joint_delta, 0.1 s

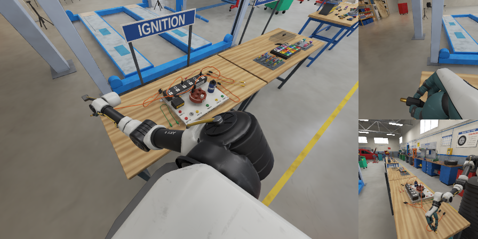R joints 45 -6 47 11 -42 35, 724 -107 149, 26 58 -77, 91 -41 0, 5, tips 15 32 124, 16 58 125, 7 45 63, -10 43 56, -22 41 51. Torso joints 445. Base. Head -52 55. Camera 37 -60 736, 35 -45 -82, -79 -61 0

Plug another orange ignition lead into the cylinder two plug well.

R525484473477505519495t502519494i503482493m500500500r500500500l501499501 B500500500
